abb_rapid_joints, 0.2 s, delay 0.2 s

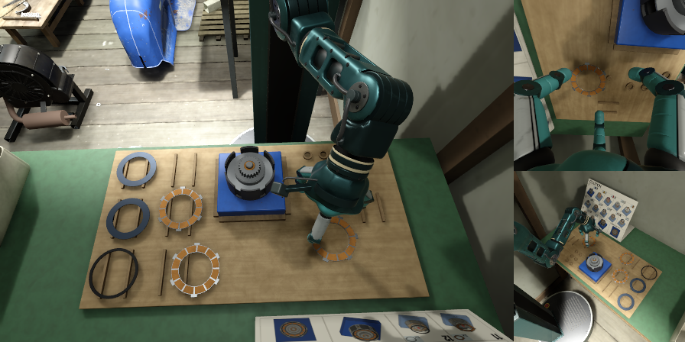R joints -32 7 99 -26 -76 -139, 439 163 939, 0 -1 -100, -98 18 0, 97, tips 0 -56 153, 50 29 153, -50 29 152. Torso joints 831. Base. Camera 645 93 1450, -45 -12 -89, -24 97 -1
MoveAbsJ [-31.5,7.4,98.5,-26.4,-75.8,-138.8], vmax, fine, tool0;
g_MoveTo 97.3;
Set_thumb [0.0,-55.7,152.6];
Set_index [49.9,28.8,152.6];
Set_middle [-49.9,28.8,152.4];
Set_torso [830.7];
Set_base [0.0,0.0,0.0];

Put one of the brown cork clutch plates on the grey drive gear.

MoveAbsJ [-35.9,13.4,79.1,-31.0,-65.6,-127.1], vmax, fine, tool0;
g_MoveTo 97.1;
Set_thumb [0.0,-56.3,152.0];
Set_index [49.6,28.5,152.6];
Set_middle [-49.5,28.7,152.4];
